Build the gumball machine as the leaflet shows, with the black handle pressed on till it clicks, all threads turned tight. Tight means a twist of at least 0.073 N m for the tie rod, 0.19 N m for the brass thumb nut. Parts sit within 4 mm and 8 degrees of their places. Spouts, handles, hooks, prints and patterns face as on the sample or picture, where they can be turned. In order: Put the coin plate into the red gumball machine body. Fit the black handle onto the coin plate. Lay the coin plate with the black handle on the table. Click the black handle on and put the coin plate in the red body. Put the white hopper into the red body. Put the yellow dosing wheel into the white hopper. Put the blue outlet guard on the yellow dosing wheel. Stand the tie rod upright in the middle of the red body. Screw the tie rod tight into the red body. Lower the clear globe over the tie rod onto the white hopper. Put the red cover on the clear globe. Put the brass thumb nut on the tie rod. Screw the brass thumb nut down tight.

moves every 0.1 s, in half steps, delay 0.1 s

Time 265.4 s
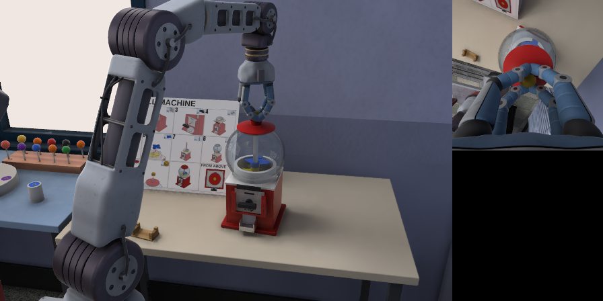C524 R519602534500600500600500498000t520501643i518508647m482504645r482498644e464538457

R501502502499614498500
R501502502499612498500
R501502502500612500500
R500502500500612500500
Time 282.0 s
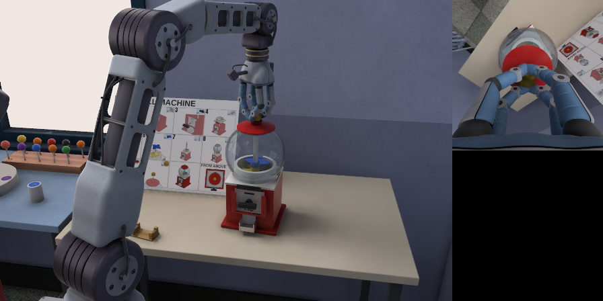C524 R519602534500600500456500590000t519496645i518503644m482504644r482498644e464538458

R500496500499612498500
R500496500499612498500
R500496500500612500500
R499496498500612500500
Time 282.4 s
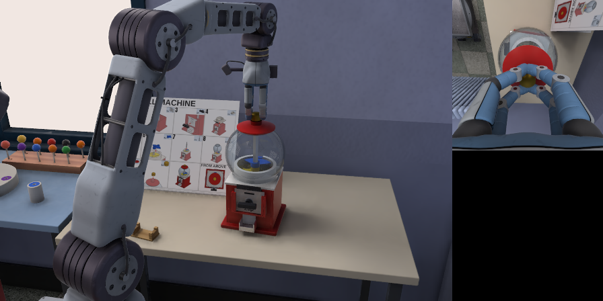C524 R519602534500600500532500595000t519496645i518503644m482504644r482498644e464538458

R499496498500612500500
R500496500499612498500
R500496500499612498500
R500496500499612498500
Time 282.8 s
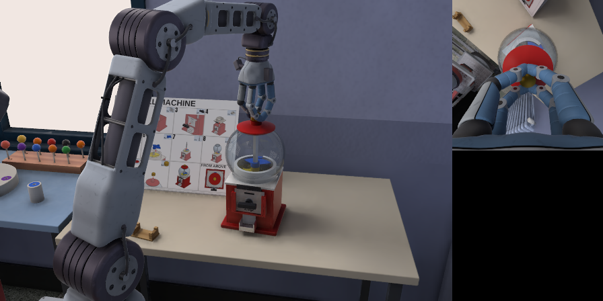C524 R519602534500600500589500545000t519496645i518503644m482504644r482498644e464538458

R500496500502612499500
R500496500502612499500
R500496500500612500500
R500496500498612501500
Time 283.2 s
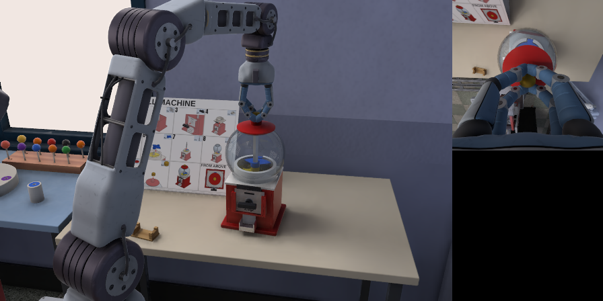C524 R519602534500600501598500478000t519496645i518503644m482504644r482498644e464538457

R500496500500612500500
R500496500499612498500
R500496500499612498500
R500496500500612500500t499530479
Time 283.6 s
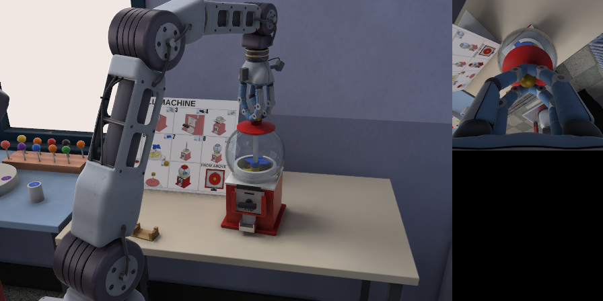C524 R519602534500600500545500411000t519496645i518503644m482504644r482498644e464538457

R500496500500612500500
R500496500500610500500
R500496500500590500500
R500496500500566500500
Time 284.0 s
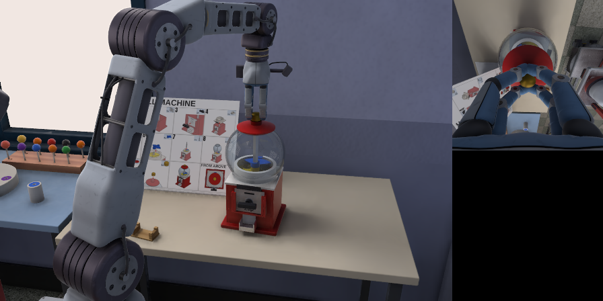C524 R519602534500600500474500404000t519496645i518503644m482504644r482498644e464538457

R500496500500538500500
hold
hold
hold
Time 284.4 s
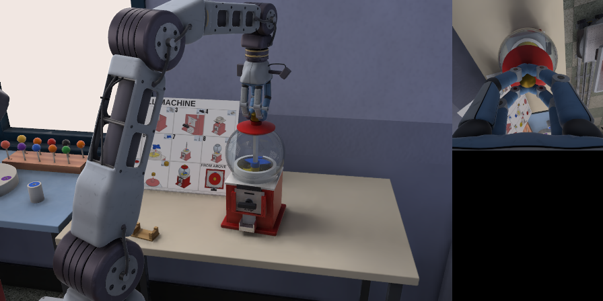C524 R519602534500600500458500409000t519496645i518503644m482504644r482498644e464538457

R500496500500498500500t499526482i500465473m500465474r500533475
R500496500500496500500t499512492i500482488m500482488r500517489
Rt499493500i500505500m500504500r500494501
R500496500500496500500t499487502i500514502m500513502r500485503
Rt499486502i500515503m500514503r500484503
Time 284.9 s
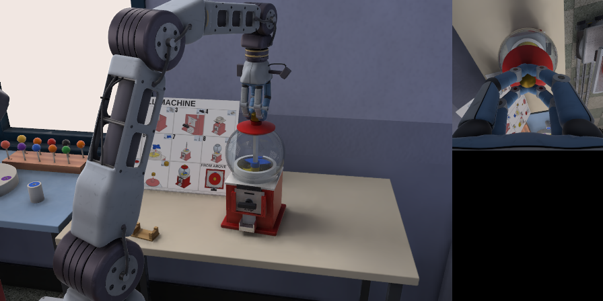C524 R519602534500600500460500409000t519496644i518503644m482504644r482497644e464538457

R499498498500494500500t500488502i500515503m500514503r500485503
R499502498500476500500t500496500i500508501m500507501r500493501
R500502500498454501500t501500500i500501500m500501500r500499500
R500500500498424501500t500502500r500502500
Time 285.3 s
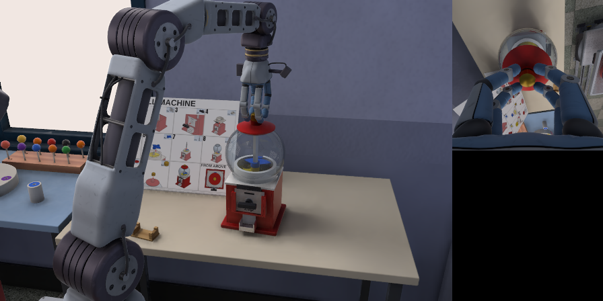C524 R519602534500600500467500406022t518481647i518519647m482519647r482481647e464538457

R500500500501402502500m500498500
R500500500501392502500
R500502500500390500500i500499500
R500500500500388500500
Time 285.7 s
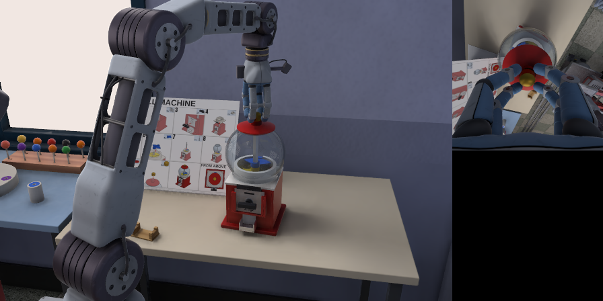C524 R519602534500600500528500404019t518483647i518518647m482518647r482483647e464538457

R500500500500388500500
R501500502500388500500
R500500500500388500500
R500500500501388502500
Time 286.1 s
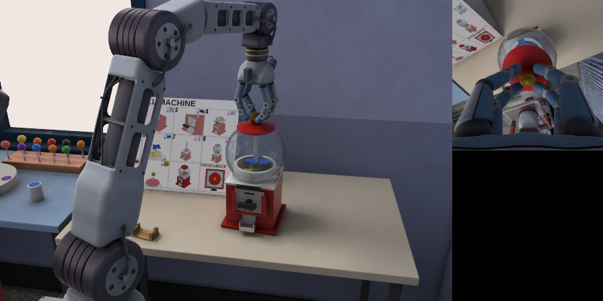C524 R519602534500600500592500460018t518483647i518517647m482517647r482483647e464538457

R500500500501388502500
R500500500500388500500
R500500500500388500500
R500500500500388500500
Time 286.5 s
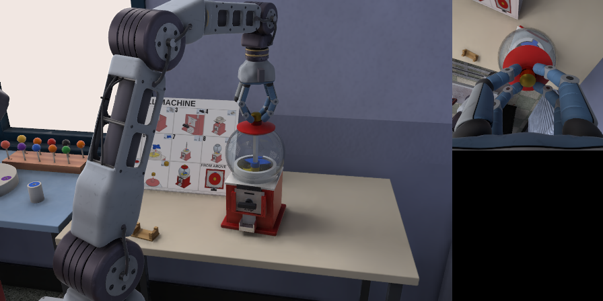C524 R519602534500600500596500527018t518483647i518517647m482517647r482483647e464538457

R500500500500388500500
R500500500500388500500
R500500500498390501500
R500500500498390501500
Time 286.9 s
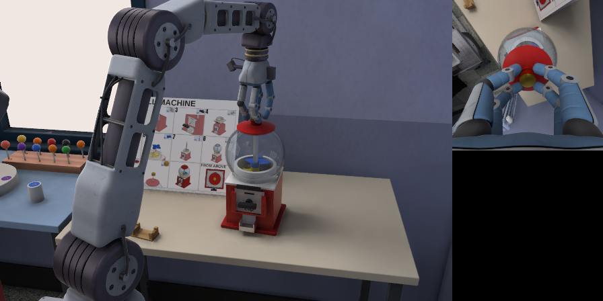C524 R519602534500600500540500592018t518483647i518517647m482517647r482483647e464538457

R500500500500388500500
R500500500501388502500
R500500500501388502500
R500500500500388500500
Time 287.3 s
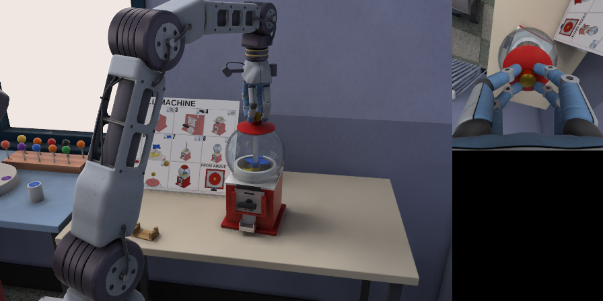C524 R519602534500600500473500596018t518483647i518517647m482517647r482483647e464538457

R500500500500388500500
R500500500500388500500
R500500500500388500500
R500500500500388500500
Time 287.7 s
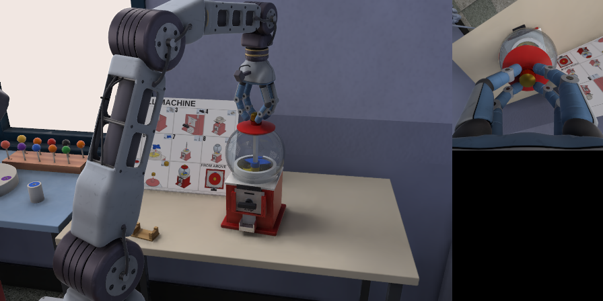C524 R519602534500600500413500549018t518483647i518517647m482517647r482483647e464538457

R500500500500388500500
R500500500500388500500
R500500500500392500500
R500500500500410500500
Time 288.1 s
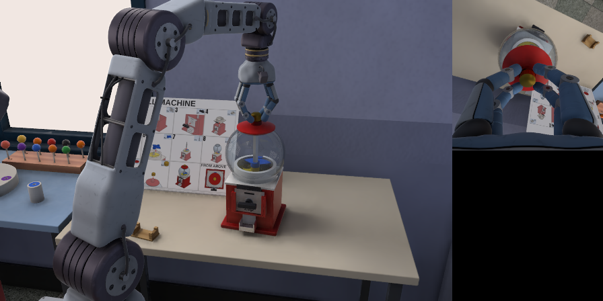C524 R519602534500600500407500464018t518483647i518517647m482517647r482483647e464538457

R500500500500434500500
R500500500500464500500
R500500500
hold
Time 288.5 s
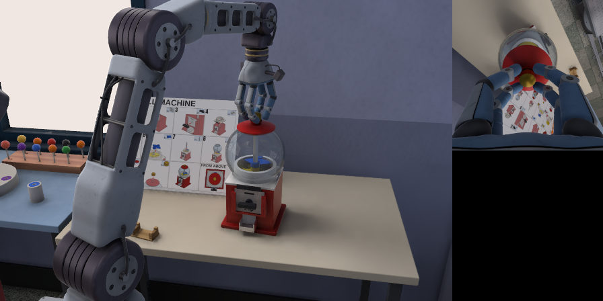C524 R519602534500600500428500430018t518483647i518517647m482517647r482483647e464538457

hold
Rt500502500i500498500m500498500r500502500
R500500500500502500500t500505500i500495500m500495500r500506500
R500500500500504500500t500505500i500495500m500495500
R500500500500508500500t500505500i500495500m500495500r500506500
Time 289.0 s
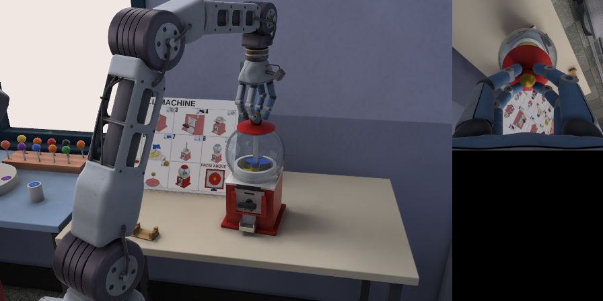C524 R519602534500600500428500431012t518486647i518514647m482515647r482486647e464538457

R500500500500524500500t500505500i500495500m500495500r500506500
R500500500500546500500t500505500i500495500m500495500r500506500
R500500500500576500500t500503500i500494500m500495500r500506500
R500500500500598500500t500499500i500494500m500494500
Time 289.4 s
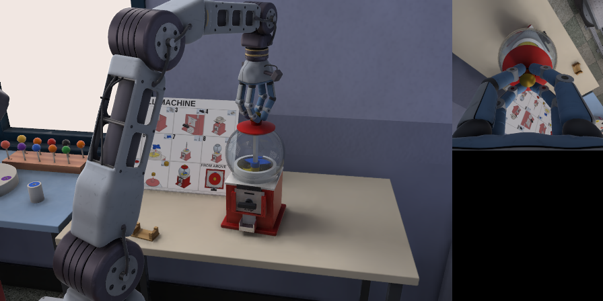C524 R519602534500600500417500444003t518491647i518510647m482510647r482491647e464538457

R500500500500608500500t500508496i500490495m500490495r500510495
R500502500500612500500t500521489i500473484m500472484r500528483
R500502500500612500500t500532480i500461469m500459469r500541468
R500500500500612500500t500532478i500459465m500457465r500543464
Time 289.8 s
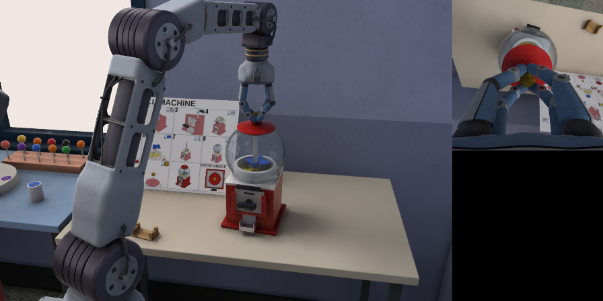C524 R519602534500600500403500522000t519494646i518505646m482505646r482496646e464538457

R500498500500612500500i500459466r500540466
R500498500500612500500m500460467
R500498500500612500500t499529480
R499498498500612500500
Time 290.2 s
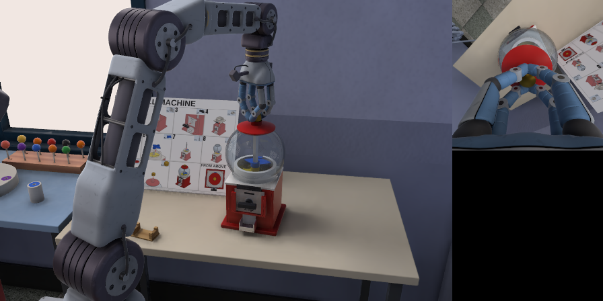C524 R519602535500600500447500585000t519496645i518504645m482504645r482498645e464538457

R499498498500612500500
R500498500500612500500
R500498500500612500500
R500498500499614498500
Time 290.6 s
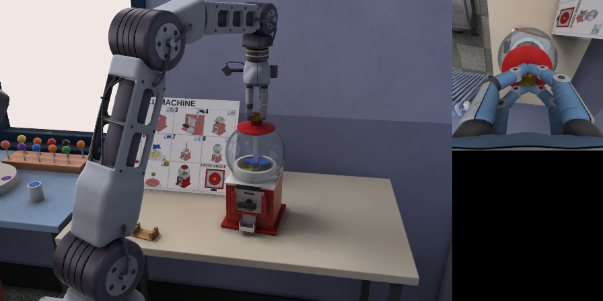C524 R519602534500600500522500598000t519497645i518504645m482505645r482498645e464538457

R500498500499614498500
R500498500500612500500
R500498500500612500500
R500498500500612500500
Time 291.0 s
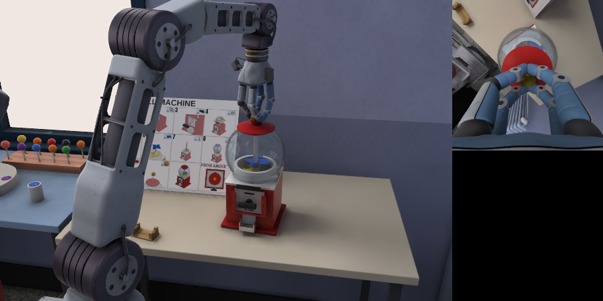C524 R519602534500600500585500553000t519496645i518504645m482505645r482498645e464538458

R500498500500612500500
R500498500500612500500
R500498500499612498500
R500498500499612498500
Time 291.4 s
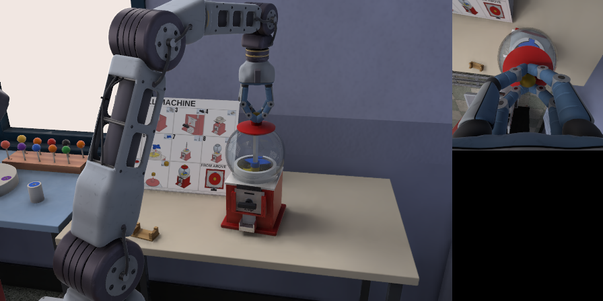C524 R519602534500600500599500487000t519496645i518505645m482505645r482498645e464538457

R500498500500612500500
R500498500500612500500
R500498500500612500500
R500498500500612500500
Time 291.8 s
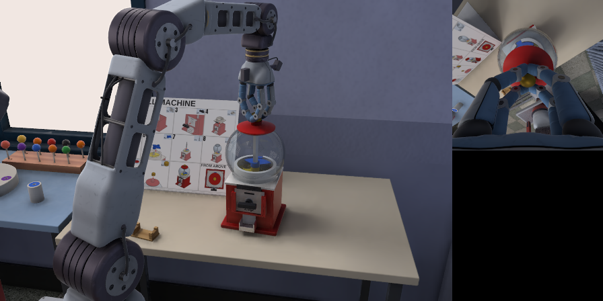C524 R519602534500600500561500421000t519496645i518505645m482505645r482498645e464538457

R500498500500612500500
R500498500500610500500
R500498500500592500500
R500498500500566500500
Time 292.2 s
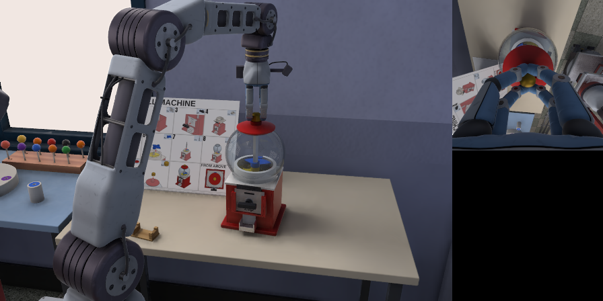C524 R519602534500600500480500402000t519496645i518505645m482505645r482498645e464538457

R500498500500536500500i500459467
hold
hold
R500498500500500500500
